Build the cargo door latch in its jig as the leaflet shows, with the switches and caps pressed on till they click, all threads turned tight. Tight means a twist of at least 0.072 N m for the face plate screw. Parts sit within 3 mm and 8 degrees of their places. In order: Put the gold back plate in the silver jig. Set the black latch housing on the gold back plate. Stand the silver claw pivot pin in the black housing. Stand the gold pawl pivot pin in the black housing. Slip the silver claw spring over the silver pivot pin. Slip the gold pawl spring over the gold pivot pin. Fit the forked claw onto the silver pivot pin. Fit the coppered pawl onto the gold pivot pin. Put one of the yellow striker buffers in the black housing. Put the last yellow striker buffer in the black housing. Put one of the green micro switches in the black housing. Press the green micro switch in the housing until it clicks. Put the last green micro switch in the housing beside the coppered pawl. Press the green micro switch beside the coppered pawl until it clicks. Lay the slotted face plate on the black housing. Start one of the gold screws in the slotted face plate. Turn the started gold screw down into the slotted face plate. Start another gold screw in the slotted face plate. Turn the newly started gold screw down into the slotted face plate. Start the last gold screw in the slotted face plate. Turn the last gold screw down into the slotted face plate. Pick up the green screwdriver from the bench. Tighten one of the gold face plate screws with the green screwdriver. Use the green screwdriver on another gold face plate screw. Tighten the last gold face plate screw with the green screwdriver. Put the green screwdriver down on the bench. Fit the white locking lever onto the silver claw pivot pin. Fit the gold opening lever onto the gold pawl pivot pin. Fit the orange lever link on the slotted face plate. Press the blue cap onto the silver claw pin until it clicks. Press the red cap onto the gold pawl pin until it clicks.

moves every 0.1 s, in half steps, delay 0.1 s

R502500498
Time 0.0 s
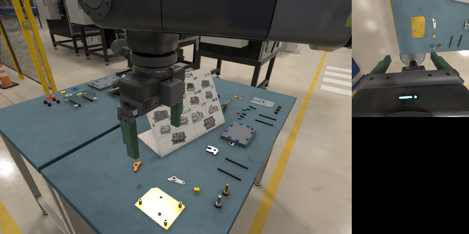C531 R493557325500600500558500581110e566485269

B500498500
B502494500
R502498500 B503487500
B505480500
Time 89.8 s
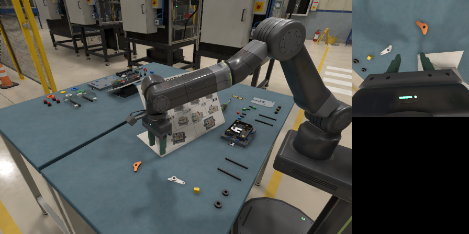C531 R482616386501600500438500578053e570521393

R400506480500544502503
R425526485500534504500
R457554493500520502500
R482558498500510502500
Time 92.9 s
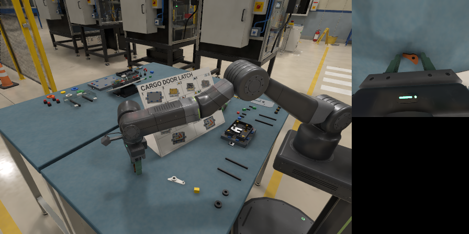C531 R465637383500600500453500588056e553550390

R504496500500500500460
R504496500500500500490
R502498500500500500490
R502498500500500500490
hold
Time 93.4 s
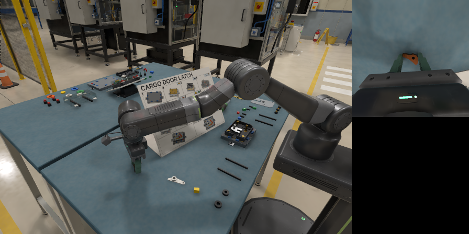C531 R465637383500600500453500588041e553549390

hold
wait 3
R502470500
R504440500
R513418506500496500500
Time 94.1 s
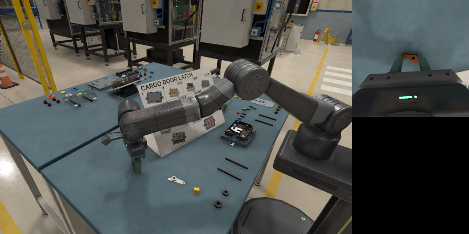C531 R465635383500600500453500588041e554548390

R529416513500488500500
R561438527500470500500
R594468541500452500500
R611486549500444500500
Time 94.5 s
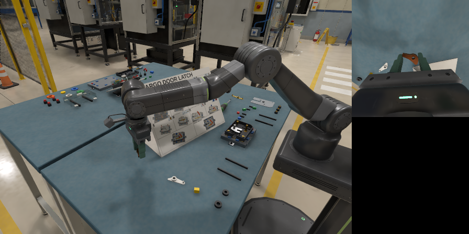C531 R475619388500600500439500579041e565527394

R613492551500444498500
R613496549500444498500
R613498549500442498500
R615496551502442500500
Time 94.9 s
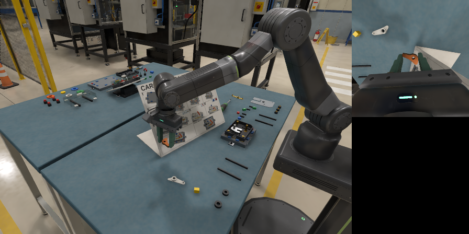C531 R496618397500600500414500550041e577513399

R613496551502444500500
R613496549500444498500
R613498551500442498500
R613498551500442500500
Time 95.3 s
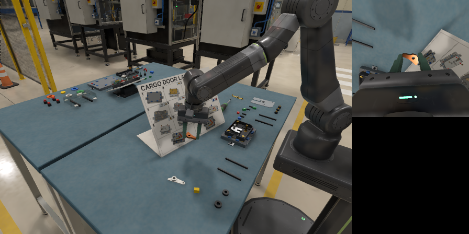C531 R520618409500600500400500509041e592500405

R613496549500444500500
R613496551502444498500
R611498551502442498500
R611498551500442500500
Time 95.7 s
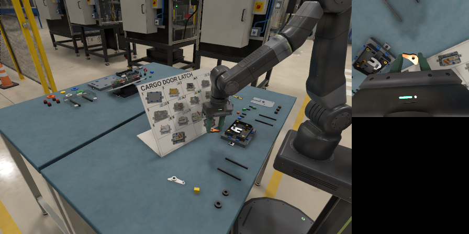C531 R545617420500600500406500466041e608491411

R613498551500442500500
R613496551500444498500
R609496549502444498500
R598498543502448500500
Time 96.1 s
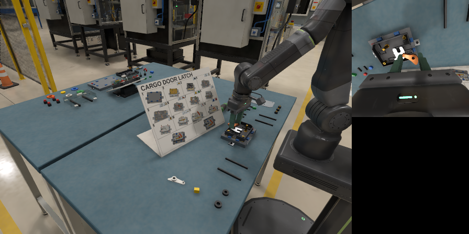C531 R573617433500600500434500425041e629485416

R582500538500458500500
R555508526500472498500
R531516514500484498500
R511512505
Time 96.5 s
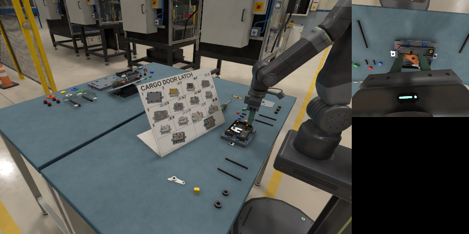C531 R588618440500600500456499410041e636484418

R502504502502498500500
hold
R500500500500500500500
hold
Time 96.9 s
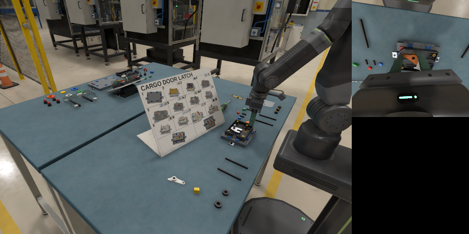C531 R589620440500600500459500409041e635484418

R500498500
hold
hold
hold
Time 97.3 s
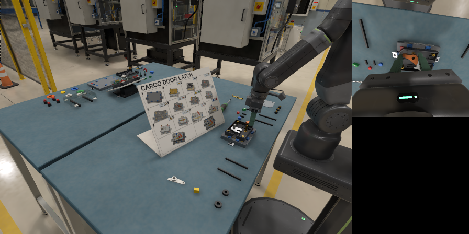C531 R589619440500600500459500409041e635484418

hold
R500500500
R498502500
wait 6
R498502502
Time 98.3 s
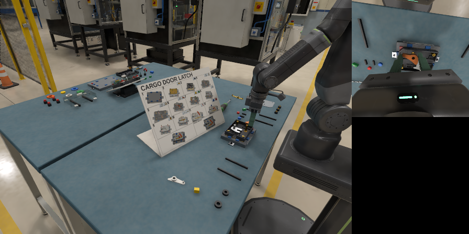C531 R589620440500600500459500409041e634484418

R496504504
R494504503
R492504503
R492504503
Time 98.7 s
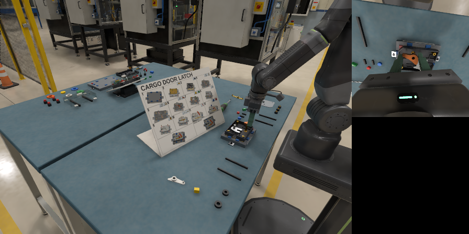C531 R587621441500600500459500409041e632484418

R492504503
R496506504
R498508502
R500508500
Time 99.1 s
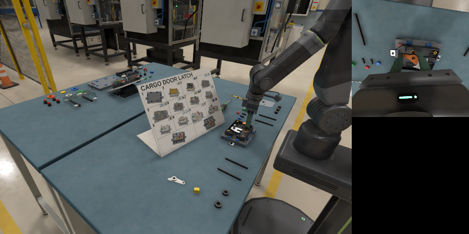C531 R586622441500600500459500409041e628485419

R500510500
R502510500
R502510500
R500510500
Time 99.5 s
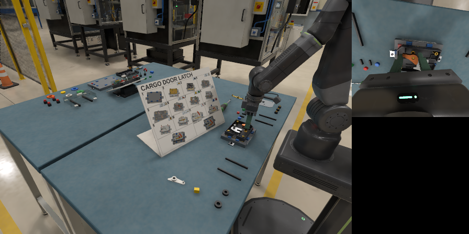C531 R586625441500600500459500409041e626486419

R500510500
R502508500
R502508500
R500510500
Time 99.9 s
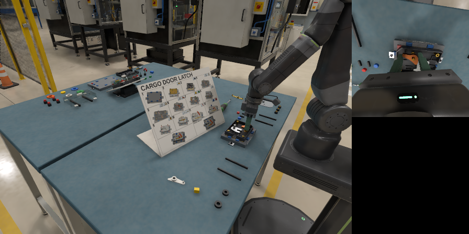C531 R586626441500600500459500409041e623486420

R500510500
R500510500
R502510500
R502506500
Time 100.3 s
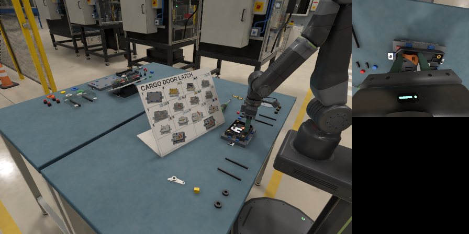C531 R586629441500600500459500409041e620487420

R500502500
hold
hold
R500500500
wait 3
R500500500500500500510
R500500500500500500505
hold
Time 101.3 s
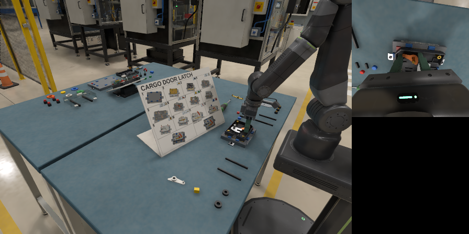C531 R586629441500600500459500409041e619487420

hold
hold
hold
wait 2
R502474500
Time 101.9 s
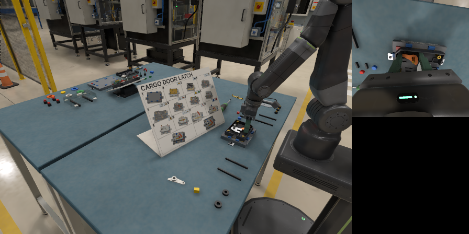C531 R586629441500600500459500409046e619487420

R498450498
R488440481500498500500
R473446459500496500495
R451466434500492500500
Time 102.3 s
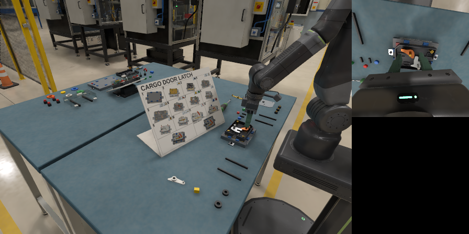C531 R583618437500600500460500408046e633484417

R437488414498490500493
R430500405498490500500
R430502403500490500497
R432502404500488500500
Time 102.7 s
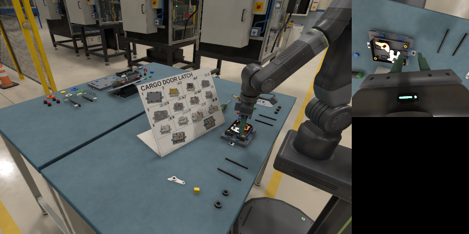C531 R568616417500600501467501406036e626486411

R432502404498488500497
R430502405498490500500
R430500405498490502497
R432500406498490502500
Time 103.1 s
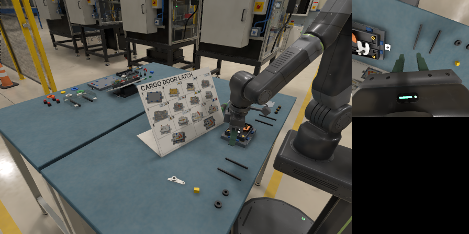C531 R553616396500600501475501403030e615489402

R432502406498490500497
R430502405498488500500
R430500405498488500497
R434500408498490502500
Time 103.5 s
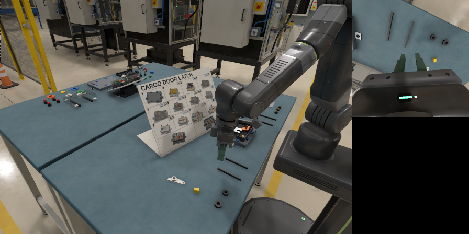C531 R540616377500600501483501401024e607494394

R438506412498490502500
R449526432500492500500
R467546454500494500500
R484548478
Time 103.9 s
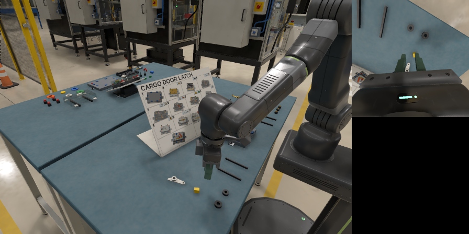C531 R527620359501600501489501401024e597503383

R496536496498500502500
R502518502
hold
R502500502
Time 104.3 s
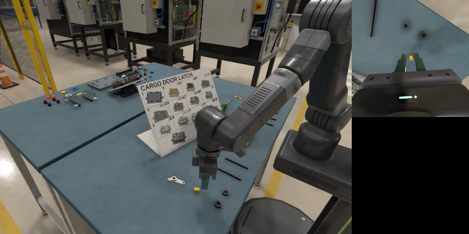C531 R526627358500600500490500401024e592507380

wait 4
R504498502
hold
hold
R502498500
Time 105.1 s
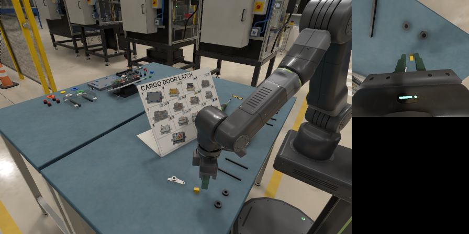C531 R526627358500600500490500401024e592507380

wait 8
R484512502
R468526502
R472534501
R488532501
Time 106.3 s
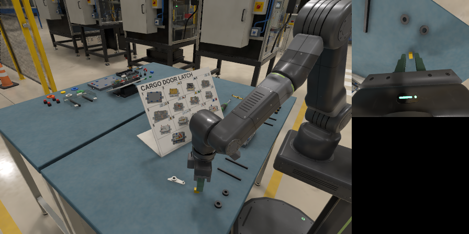C531 R521632358500600500490500401024e587511378

R498518502
hold
hold
R502498502500500500476
hold
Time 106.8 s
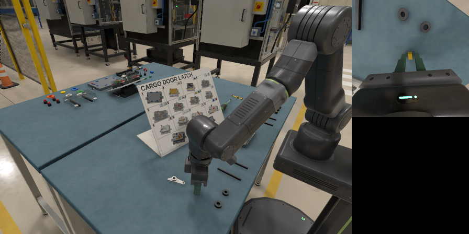C531 R520634358500600500490500401024e585513378

hold
hold
hold
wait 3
R502474500
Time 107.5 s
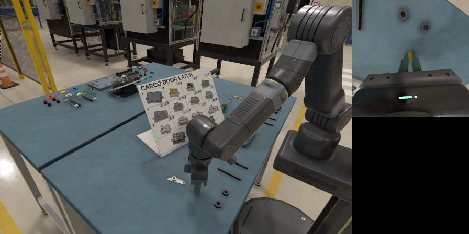C531 R520634358500600500490500401010e585513378

R502446502
R507424509500506500500
R514418520500516500500
R531438548500540500500
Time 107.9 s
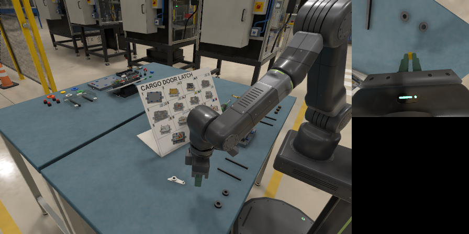C531 R521624359500600500488500401010e590508381

R548466576500564500500
R558486591500576500500
R560496595500578500500
R560498595502578500500
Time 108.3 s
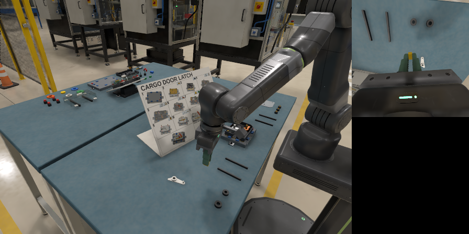C531 R532615376500600499441499419010e602496393

R560498595502580498500
R562500596500580498500
R562500596500578500500
R560498595502578500500
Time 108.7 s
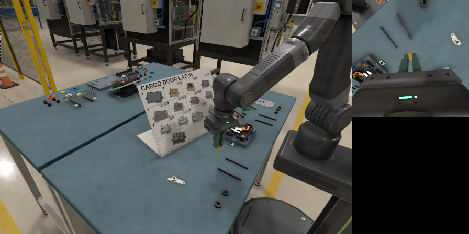C531 R544616397500600499405500467010e611491404

R560498595502580498500
R560500595500580498500
R558502593500576500500
R551510580502566500500
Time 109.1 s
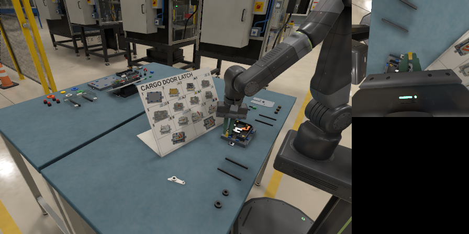C531 R556616415500600499402500520010e617488410

R541522563502552500500
R524530537502530498500
R508530515500512498500
R500518504
